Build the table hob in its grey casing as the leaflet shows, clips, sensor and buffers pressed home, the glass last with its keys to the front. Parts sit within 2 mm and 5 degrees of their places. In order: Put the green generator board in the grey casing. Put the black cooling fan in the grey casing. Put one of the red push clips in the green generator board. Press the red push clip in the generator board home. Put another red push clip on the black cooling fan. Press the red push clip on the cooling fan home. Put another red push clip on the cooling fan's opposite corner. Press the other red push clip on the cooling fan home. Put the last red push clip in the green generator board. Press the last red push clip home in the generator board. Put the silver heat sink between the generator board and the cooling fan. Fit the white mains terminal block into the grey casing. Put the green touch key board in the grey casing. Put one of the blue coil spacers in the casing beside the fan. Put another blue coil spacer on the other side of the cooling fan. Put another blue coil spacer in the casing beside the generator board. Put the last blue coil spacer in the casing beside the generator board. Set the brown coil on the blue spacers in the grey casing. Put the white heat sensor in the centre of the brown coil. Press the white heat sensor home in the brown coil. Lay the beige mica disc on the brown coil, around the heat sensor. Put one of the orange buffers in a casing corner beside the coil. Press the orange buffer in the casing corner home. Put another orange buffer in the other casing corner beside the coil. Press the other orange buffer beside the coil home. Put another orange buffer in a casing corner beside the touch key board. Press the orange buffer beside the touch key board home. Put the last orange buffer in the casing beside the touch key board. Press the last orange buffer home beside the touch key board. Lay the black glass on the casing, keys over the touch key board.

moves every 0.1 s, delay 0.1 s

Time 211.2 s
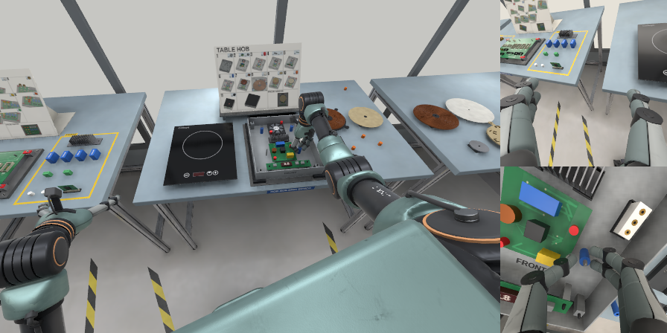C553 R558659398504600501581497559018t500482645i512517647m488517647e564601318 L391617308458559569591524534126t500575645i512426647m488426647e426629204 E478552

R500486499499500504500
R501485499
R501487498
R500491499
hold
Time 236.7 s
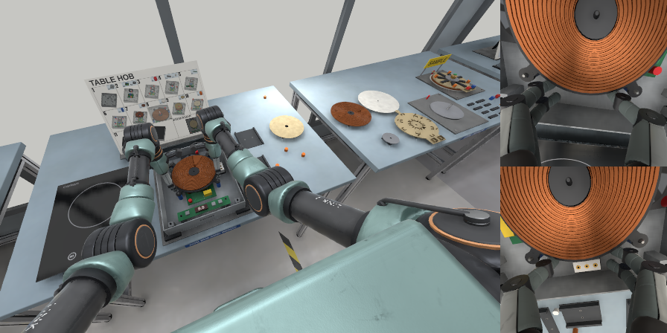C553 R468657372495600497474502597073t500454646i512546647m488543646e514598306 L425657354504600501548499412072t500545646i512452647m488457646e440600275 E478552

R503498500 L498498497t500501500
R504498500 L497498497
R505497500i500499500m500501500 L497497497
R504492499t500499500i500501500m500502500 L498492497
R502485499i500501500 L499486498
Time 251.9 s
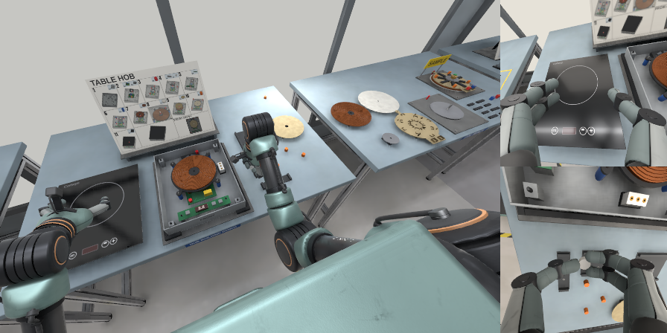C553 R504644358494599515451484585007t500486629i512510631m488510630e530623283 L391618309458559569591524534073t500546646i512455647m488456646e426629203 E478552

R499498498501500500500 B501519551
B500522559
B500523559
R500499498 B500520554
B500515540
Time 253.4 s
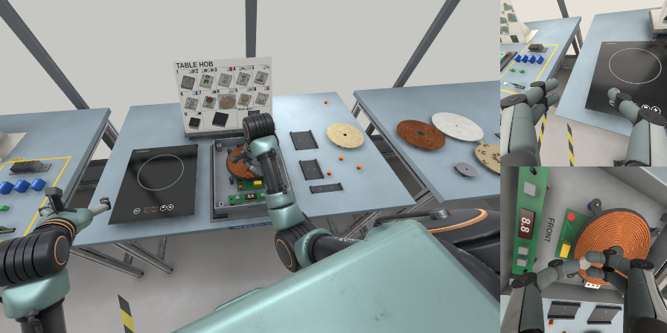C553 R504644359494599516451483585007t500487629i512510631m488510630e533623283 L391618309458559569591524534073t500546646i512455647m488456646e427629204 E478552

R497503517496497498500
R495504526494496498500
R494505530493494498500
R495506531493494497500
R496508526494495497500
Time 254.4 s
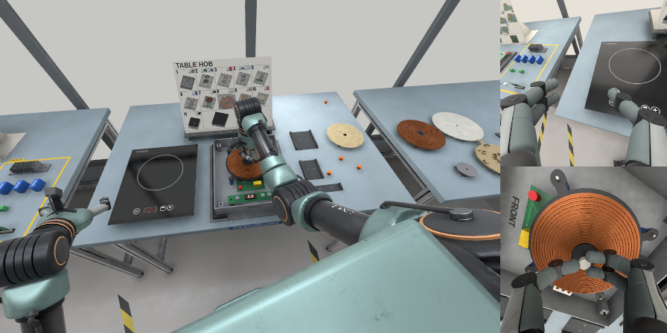C553 R500652377500600500440500580006t500487629i512510630m488510630e531610305 L391618309458559569591524534073t500546646i512455647m488456646e427629204 E478552

hold
R500501500
R499504500
R499505500
R500505499
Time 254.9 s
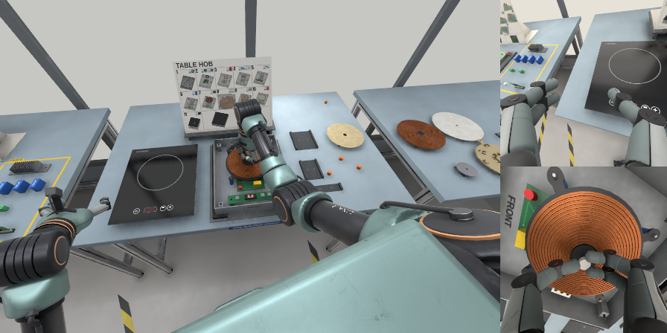C553 R500654377500600500440500580006t500487629i512510630m488510630e531610305 L391618309458559569591524534073t500546646i512455647m488456646e427629204 E478552

R501505499
R501505499
hold
hold
hold
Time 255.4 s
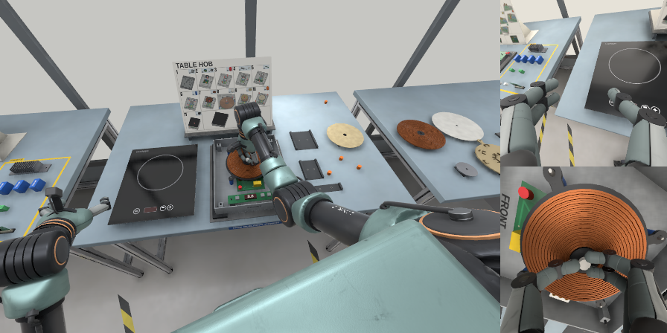C553 R500656377500600500440500580006t500487629i512510630m488510630e531610305 L391618309458559569591524534073t500546646i512455647m488456646e427629204 E478552

Rt500501500i500499500m500499500
Rt500501500i500500501m500499500
Rt500498500i500502500m500502500
Rt500497500i500503500m500503500
Rt500496500i500504500m500505500
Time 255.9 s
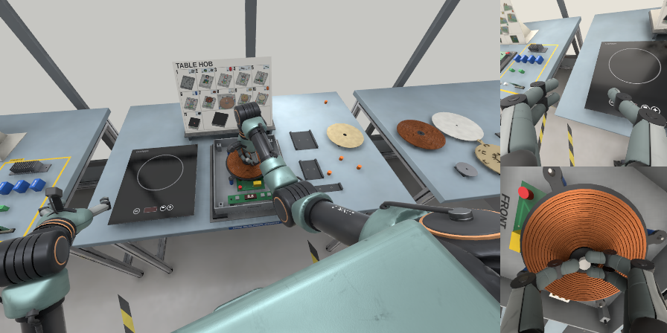C553 R500656377500600500440500580009t500485629i512511630m488512631e531610305 L391618309458559569591524534073t500546646i512455647m488456646e427629204 E478552

Rt500495500i500506500m500506500
Rt500498500
hold
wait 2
R501498499
R501495499
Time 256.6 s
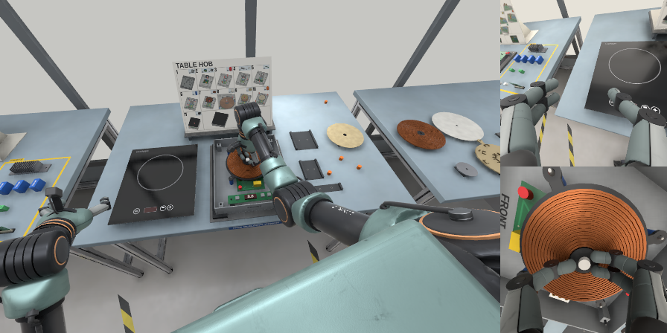C553 R500656377500600500440500580019t500482629i512517630m488517631e531610305 L391618309458559569591524534073t500546646i512455647m488456646e427629204 E478552

R501492499
R500491499
R499492501
R496495505
R495498507
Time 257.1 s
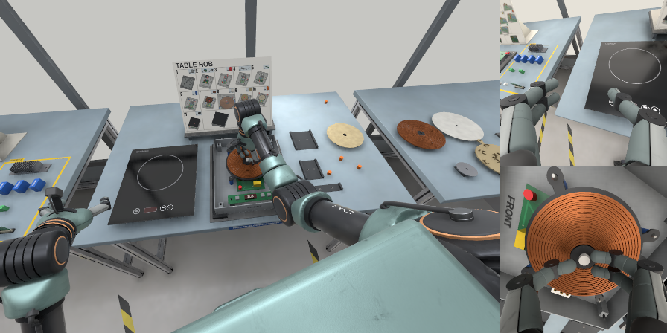C553 R500652378500600500440500580019t500482629i512517630m488517631e530609307 L391618309458559569591524534073t500546646i512455647m488456646e427629204 E478552

R494498508
R495498506
hold
hold
hold
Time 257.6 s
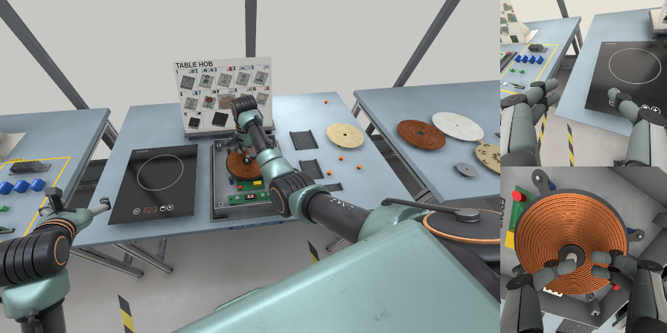C553 R497652381500600500440500580019t500482629i512517630m488517631e529606309 L391618309458559569591524534073t500546646i512455647m488456646e427629204 E478552

R501502499
R501505499
R501506499
R501506499
R501507500
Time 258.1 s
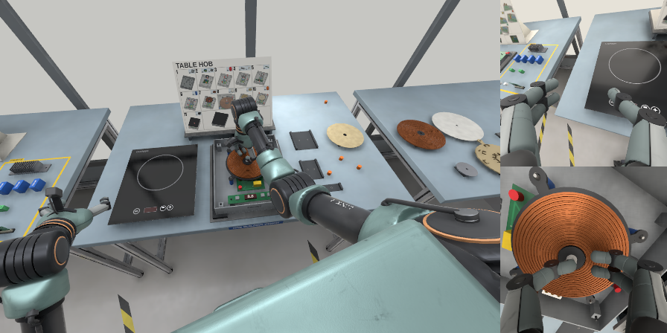C553 R497654381500600500440500580018t500482628i512517630m488517631e529606309 L391618309458559569591524534073t500546646i512455647m488456646e427629204 E478552

R501509500
R500511500t500499503
R500512500t500498504
R500512500t500498505
R500510501t500498506
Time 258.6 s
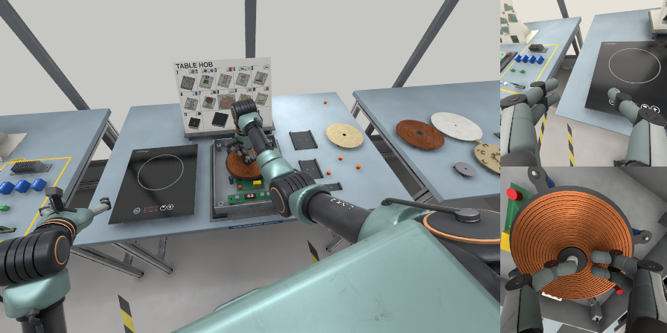C552 R497655382500600500440500580018t500482626i512517630m488517631e529606311 L391618310458558570591524534073t500546646i512455647m488456646e426629206 E478552

R500505501t500497507
R500500500t500497507
R500495500t500497507
R501492499
R501493499
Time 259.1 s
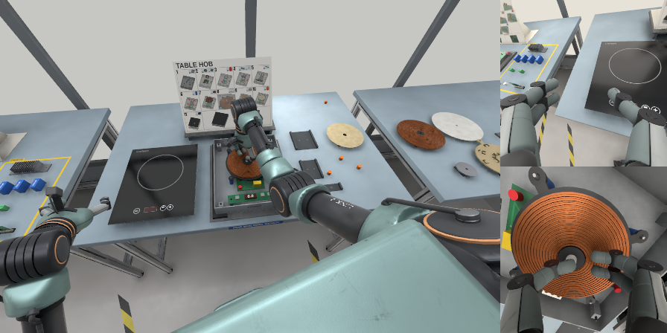C553 R497653381500600500440500580020t500480632i512517630m488517631e529606309 L391618309458559569591524534073t500546646i512455647m488456646e427629204 E478552

Rt500500499
R501498498t500502497
Rt500502496
R501498499
R501491500
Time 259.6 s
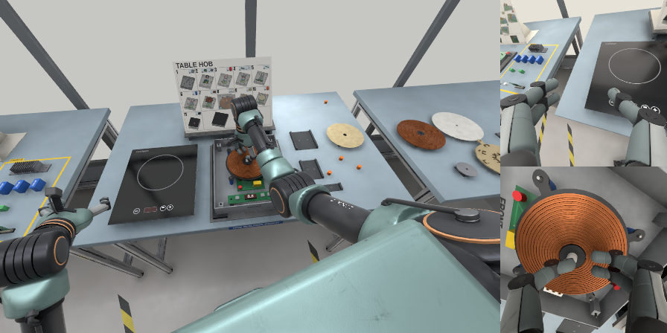C553 R497652381500600500440500580019t500481631i512517630m488517631e529606309 L391618309458559569591524534073t500546646i512455647m488456646e427629204 E478552

R501483499
R500480499
R500483499
R501489499
hold
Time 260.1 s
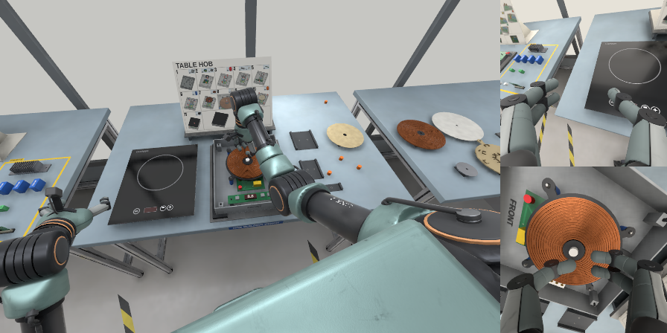C553 R497644381500600500440500580019t500481630i512517630m488517631e528604310 L391618309458559569591524534073t500546646i512455647m488456646e427629204 E478552

hold
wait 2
Rt500498502i500503502m500502502
Rt500486511i500514511m500514511
Rt500469517i500535518m500535517
Rt500454515i500544515m500544515
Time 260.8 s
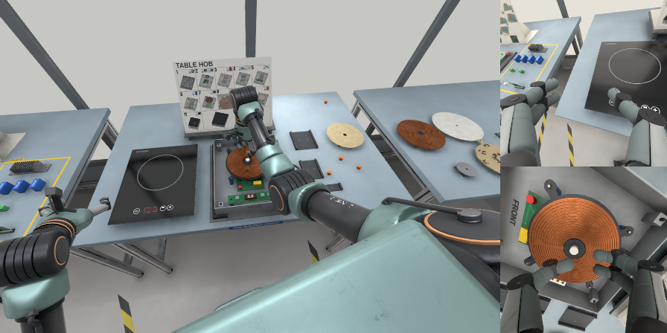C553 R497644381500600500440500580044t500469640i512530641m488530641e529604310 L391618309458559569591524534073t500546646i512455647m488456646e427629204 E478552

Rt500458506i500540506m500540506
Rt500472499i500523500
Rt500486497i500514498m500514498
hold
hold
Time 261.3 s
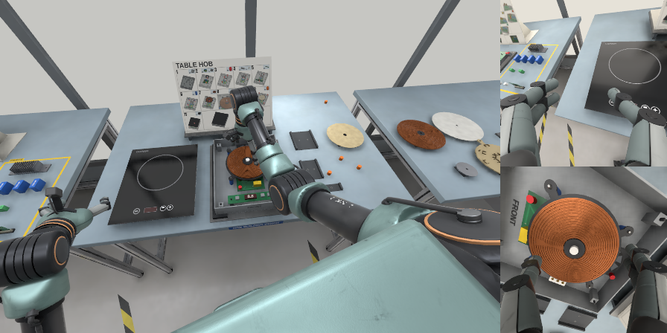C553 R497644381500600500440500580126t500425646i512572647m488573647e529604310 L391618309458559569591524534073t500546646i512455647m488456646e427629204 E478552

R500499499t500501500i500500499m500500499
R496499499t500512500i500491500m500491500
R493499498t500513500i500488500m500488500
R495499498t500511500i500488500m500488500
Rt500508500i500489500m500489500
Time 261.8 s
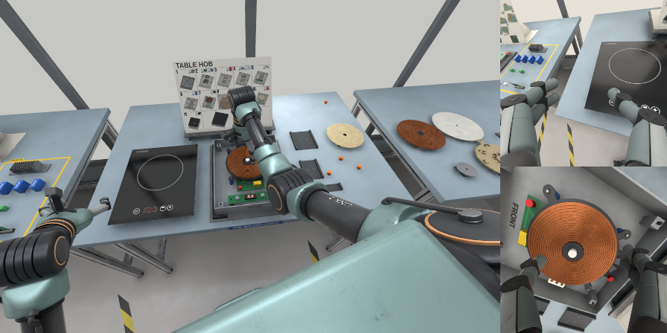C553 R495644381500600500440500580108t500437646i512562647m488562647e527604310 L391618309458559569591524534073t500546646i512455647m488456646e427629204 E478552

Rt500506500i500489500m500489500
R501499499t500506500i500489500m500489500
Rt500506500i500489500m500489500
Rt500506500i500496500m500496500
Rt500507500i500495500m500496500 B501496499
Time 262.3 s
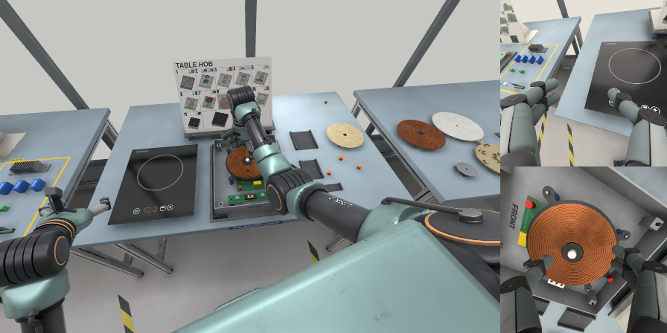C553 R495644381500600500440500580084t500446646i512547647m488548647e527604310 L391618309458559569591524534073t500546646i512455647m488456646e427629204 E478552

Rt500508500m500497500 B501488497
Rt500502500i500494500m500495500 B502480495
Rt500517499i500483498m500483498 B503473493
Rt500502500i500499500m500499500 B504466491
Rt500511499i500494500m500493500 B505460489
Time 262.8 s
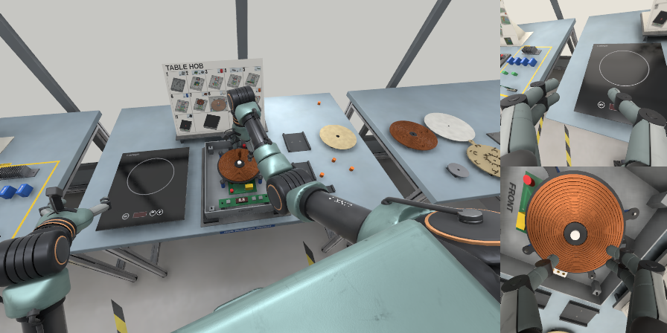C553 R495644381500600500440500580059t500460646i512536646m488537646e528604310 L391618309458559569591524534073t500546646i512455647m488456646e428629204 E478552

Rt500495500i500508501m500508501 B505453487
Ri500506500 B506447486
Rt500494500m500506500 B506443485
B506439483
B507434482
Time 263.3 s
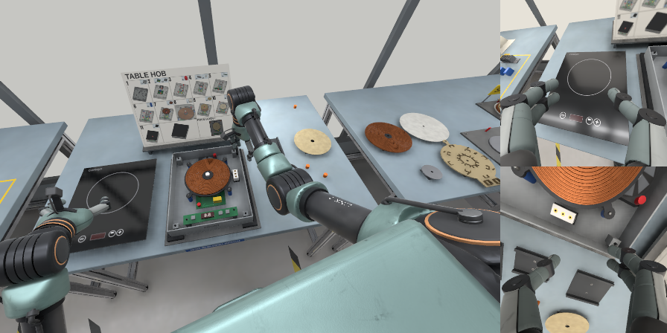C553 R495644381500600500440500580072t500455646i512544647m488544647e528604310 L391618309458559569591524534073t500546646i512455647m488456646e428629204 E478552

B507433482
B507429481
B507429481
B508427481
B507431481
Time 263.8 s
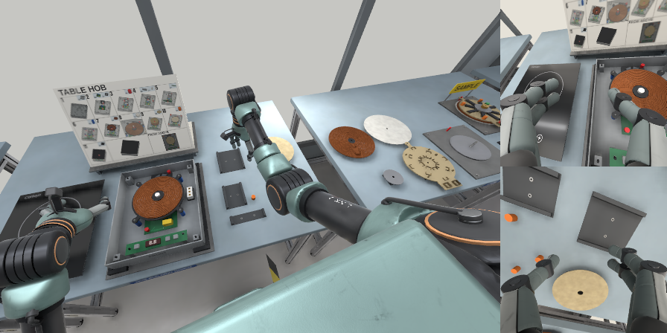C553 R495644381500600500440500580073t500455646i512544647m488544647e527604310 L391618309458559569591524534073t500546646i512455647m488456646e427629204 E478552

B507432481
B507433482
B507437483
B506440484
B506444485
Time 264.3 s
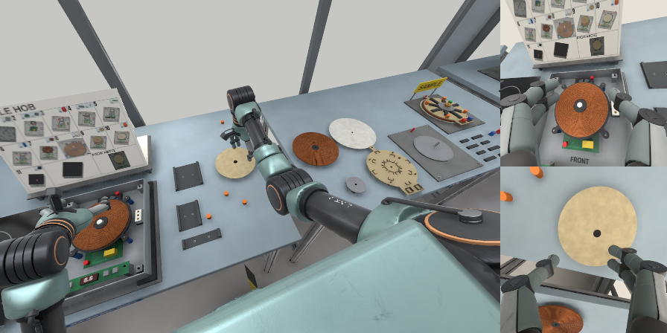C553 R495644381500600500440500580073t500455646i512544647m488544647e527604309 L391618309458559569591524534073t500546646i512455647m488456646e426629203 E478552

B506450486
B505456488
B504462490
B503470492
B503477493
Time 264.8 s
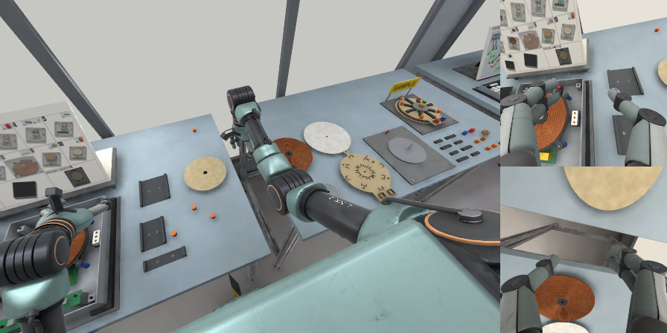C553 R495644381500600500440500580073t500455646i512544647m488544647e526604309 L391618309458559569591524534073t500546646i512455647m488456646e426629203 E478552

B502485496
B501492498
hold
hold
hold
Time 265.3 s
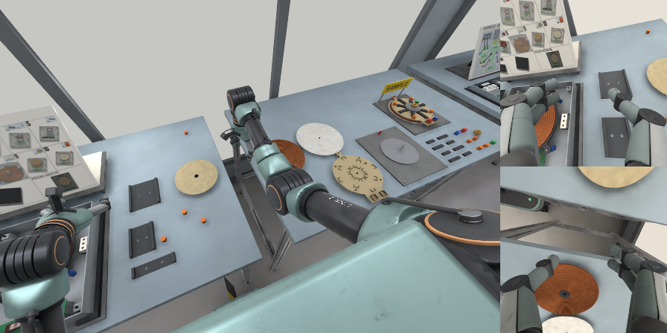C553 R495644381500600500440500580073t500455646i512544647m488544647e527604310 L391618309458559569591524534073t500546646i512455647m488456646e427629204 E478552

hold
hold
R496501498500502500500 L507504508496507498500
R490502496500505501500 L512511517491514496500
R485503496499506501500 L516517525487520494500
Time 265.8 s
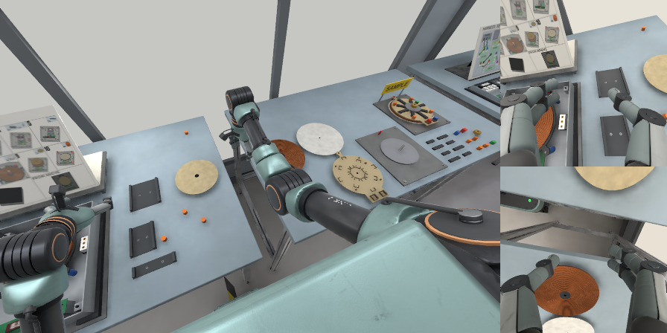C553 R493645380499600500443500582073t500455646i512544647m488544647e526604310 L393620312467564569594523524073t500546646i512455647m488455646e424629208 E478552

R484504496499507501500 L520520531484524494500
R482504495499508501500 L522521534482527495500
R481504494500509501500 L523521534482527496500
R479504493500509501500 L524521534482527498500
R479505493499509501500 L524521534482527500500
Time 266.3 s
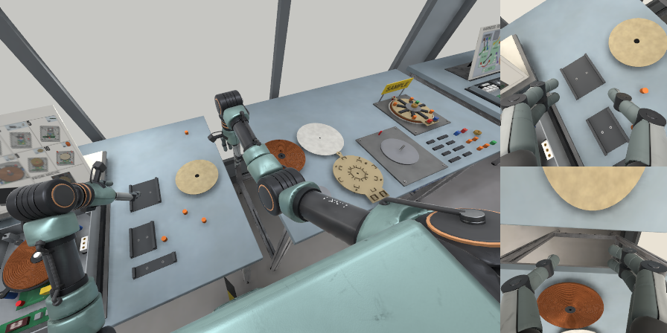C553 R482648378498600499456500590073t500455646i512544647m488544647e520601308 L406633330503586551595515471073t500546646i512455647m488455646e428625237 E478552

R479506493499509501500 L525520534482527503500
R480506494500509501500 L525521535482527505500
R483507495500508502500 L524520533483525506500
R487507496500506501500 L522519529486523506500
R490507495500505501500 L520518525488521507500
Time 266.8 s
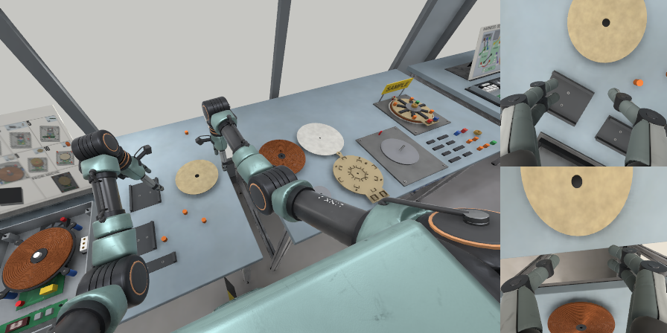C553 R472652375496600498470501595073t500455646i512544647m488544647e516598307 L418645348512598517568504427073t500546646i512455647m488455646e436610265 E478552

R493507496500503501500 L517518522490518507500
R496508497500502501500 L515519519492516507500
R498508498 L510521512495510505500
R499509498500501500500 L506521504498505502500
R500505498 L502513499
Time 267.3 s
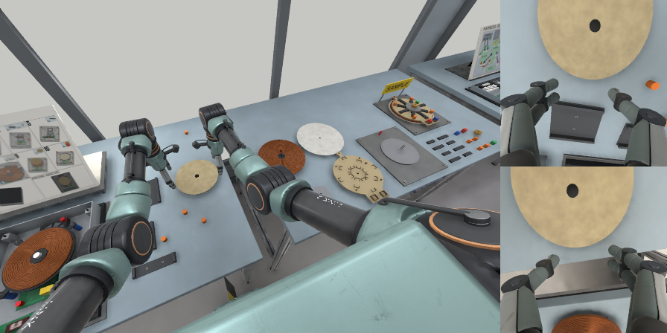C553 R469657374495600498474501597073t500455646i512544647m488544647e515597307 L425656356505600501549499413073t500546646i512455647m488455646e439597276 E478552

hold
hold
hold
hold
hold
R501499499
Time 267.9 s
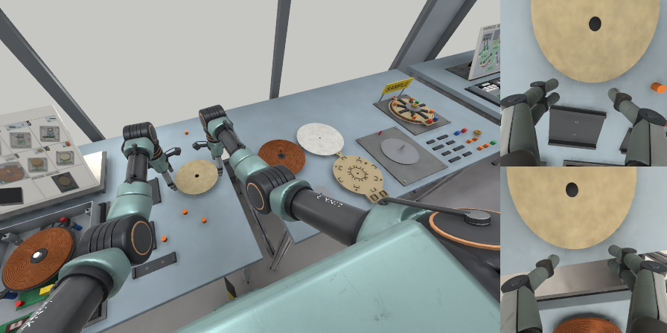C553 R470658374495600498474501597073t500455646i512544647m488544647e515597307 L425657356505600502549499413073t500546646i512455647m488455646e439598276 E478552

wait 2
R500505498 L500505498500500501500
R500512498 L500512498
R501515498 L500515498
R501514498 L501514499
R498508497 L503508499
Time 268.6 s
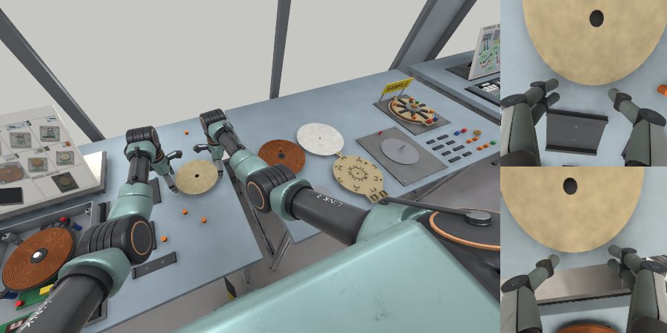C553 R469663374495600498474501597073t500455646i512544647m488544647e515597308 L425663356504600502549499413073t500546646i512455647m488455646e438598277 E478552

R496502497 L505502500
R495499496 L506499500
R496499496 L505498501
L503498500
hold
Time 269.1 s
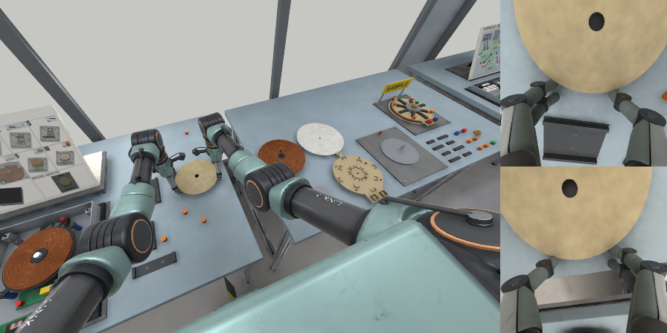C553 R468665374495600498474500597073t500455646i512545647m488544647e514596308 L426664357504600502549500413073t500546646i512455647m488455646e439597277 E478552

R499498497
hold
Ri500499500
hold
Rt500503500i500497500m500498500 Lt500497500i500502500m500503500
hold
R499496497 L503496499
R499492497t500503500m500498500 L503492499t500497500i500503500m500502500
R499488497 L503488499
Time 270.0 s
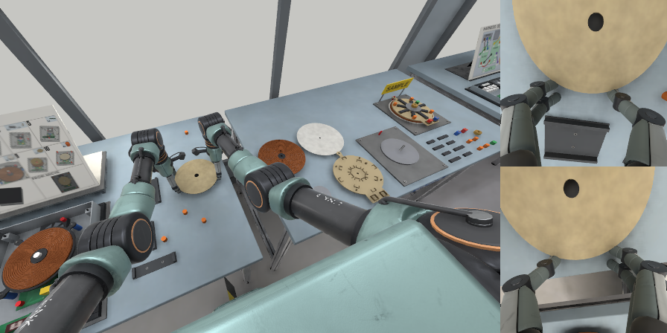C553 R468663373495600498474501597070t500457646i512545647m488543647e514596308 L426663357504600502549500413070t500544646i512455647m488458646e439597277 E478552

R499485497 L503485498
R499481497t500501500i500496500m500499500 L503482499
R499478497 L503478499i500504500
R499477497i500497500 L503477499
R499476498 L503476499i500503500
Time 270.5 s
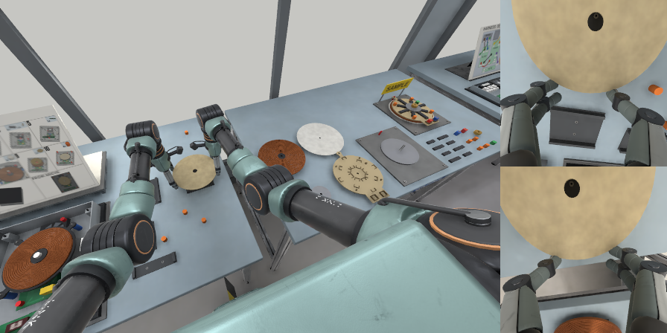C553 R468654373495600498474500597068t500458646i512544647m488542647e514597307 L426654356504600502549500413068t500543646i512456647m488459646e440597277 E478552

R499476498t500499500 L503476499t500499500
R499478498 L503478499
R499486497 L503486499m500499500
hold
L502497499
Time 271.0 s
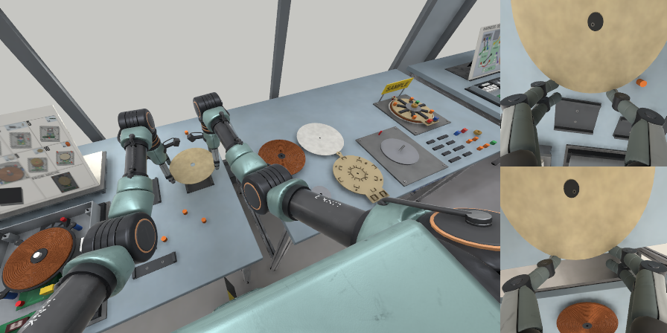C553 R468646373495600498474500597069t500457646i512544647m488542647e513596307 L426646356504600502549500413069t500543646i512456647m488458646e441597277 E478552

R498498498
Li500502500
hold
B499504500
B497511500
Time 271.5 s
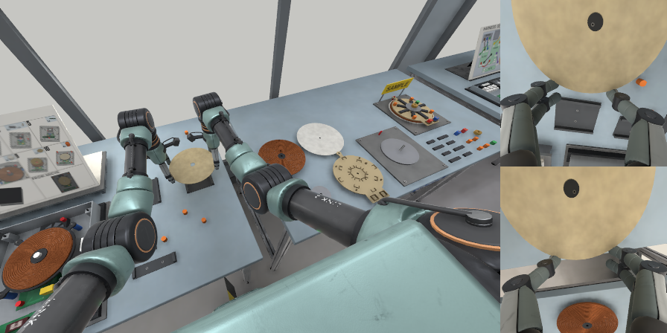C553 R468646373495600498474501597069t500457646i512544647m488542647e512596306 L426646356504600502549500413069t500543646i512456647m488458646e440597277 E478552

B495520500
B493528500
L499499497 B490535501
B488542501
B487547500
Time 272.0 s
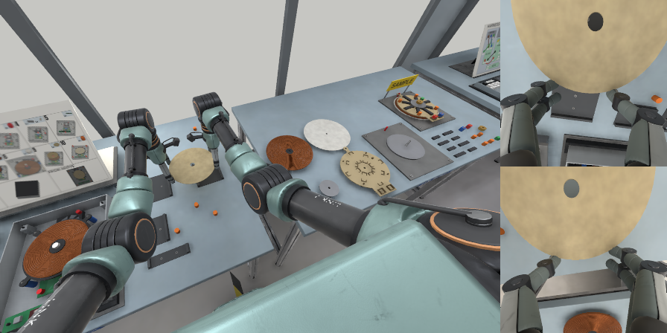C553 R468646373495600498474501597069t500457646i512544647m488542647e512596306 L426646356504600502549500413069t500543646i512456647m488458646e441597277 E478552

B486553500
B485557501
B483563501
B483565501
B482567501
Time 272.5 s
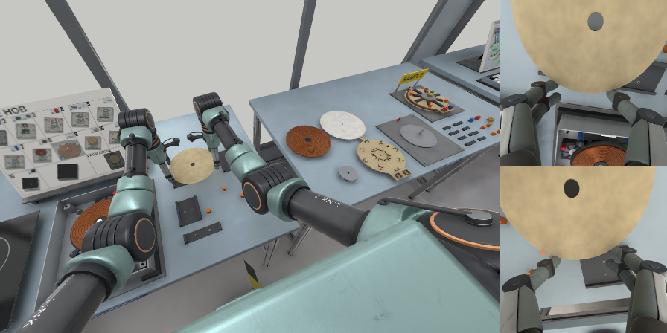C553 R468646373495600498474501597069t500457646i512544647m488542647e512596306 L426646356504600502549500413069t500543646i512456647m488458646e440596277 E478552

B482568500
B482568500
B482567501
B482566501
B483563501
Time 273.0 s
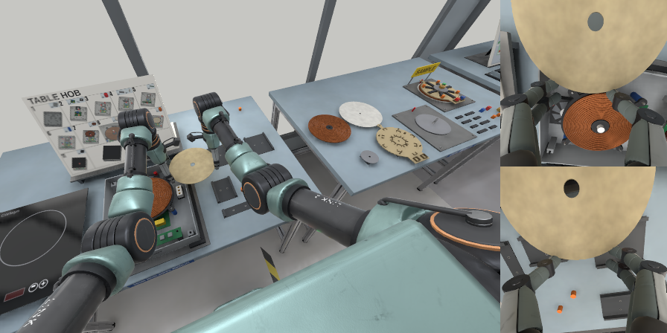C553 R468646373495600498474501597069t500457646i512544647m488542647e513596307 L426646357504600502549500413069t500543646i512456647m488458646e441596278 E478552

B484560501
B484557500
B486551500
B488544501
B490538501
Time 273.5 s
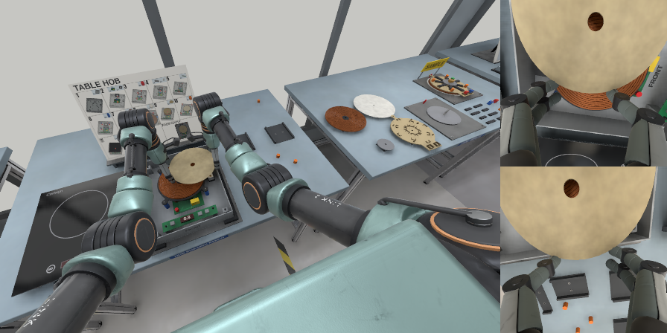C553 R468646374496600498474500597069t500457646i512544647m488542647e513596307 L427646357504600502549500413069t500543646i512456647m488458646e441596278 E478552

B492530500
B494523500
B496514500
B498506500
hold
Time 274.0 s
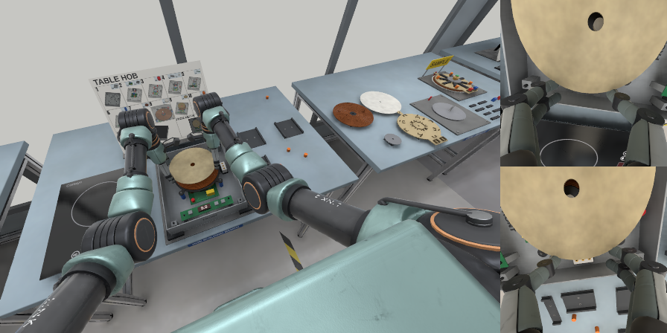C553 R468646374496600498474500597069t500457646i512544647m488542647e514596308 L427646357504600502549500413069t500543646i512456647m488458646e442596278 E478552

hold
hold
hold
hold
R499503495 L503503496
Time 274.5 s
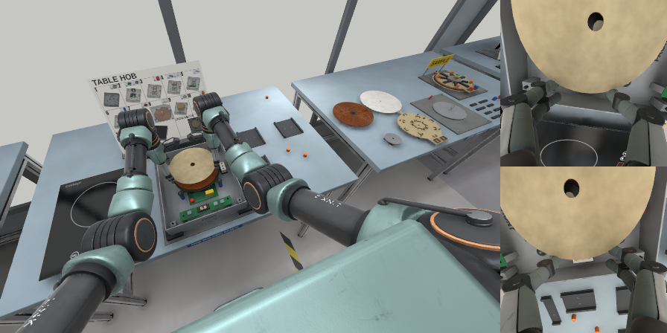C553 R468646373495600498474501597069t500457646i512544647m488542647e513596307 L426646357504600502549500413069t500543646i512456647m488458646e441596278 E478552

R501508494 L505509495
R502511493 L506511495
R502510494500499500500 L506510496500500499500
R501506495 L505506497
hold
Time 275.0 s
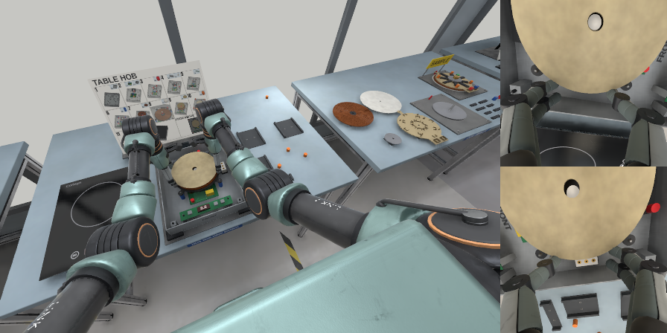C553 R469651372496600498474501596069t500457646i512544647m488542647e513599305 L428651355505600501549499413069t500543646i512456647m488458646e442599276 E478552

L502499499500500500500
hold
hold
R499499499499500500500 L503498501
R500499500 L504499501499500499500
L504499501
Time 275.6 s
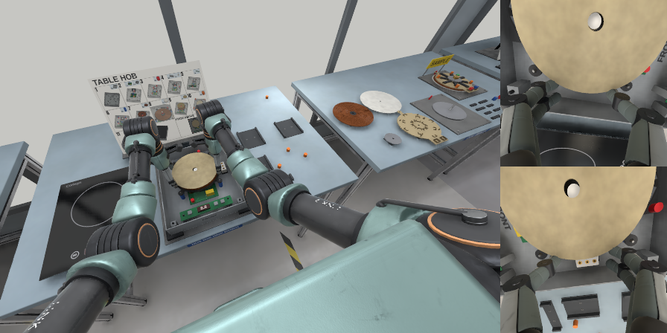C553 R469651372496600497474502597069t500457646i512544647m488542647e514598306 L428652355504600501549499413069t500543646i512456647m488458646e441598277 E478552

hold
hold
L502498499
hold
R498499497 L502499499
R498501497 L502500499
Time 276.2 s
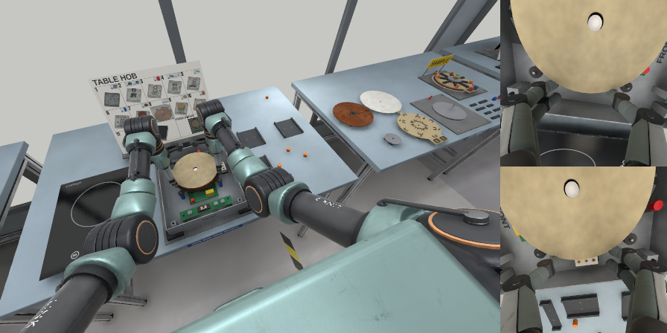C553 R469652372496600497474502597069t500457646i512544647m488542647e514598306 L428652355505600500549498413069t500543646i512456647m488458646e441598277 E478552

R498502497 L502501499
R498502497 L503502499
R499502497 L503502499
R499502497 L503502499
hold
